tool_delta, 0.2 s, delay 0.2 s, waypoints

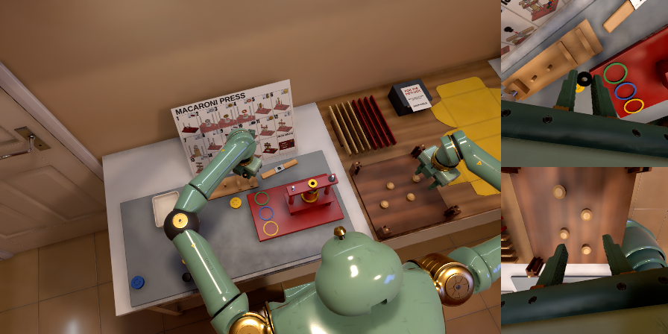R 500 1058 454, 0 100 0, 47 0 -88, 50. L -77 1104 509, -1 100 0, 85 1 -52, 21. Base. Camera 1240, -5 90 43, 100 5 0

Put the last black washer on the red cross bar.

R500500500500499501500 L501533465500500500494 B500500500
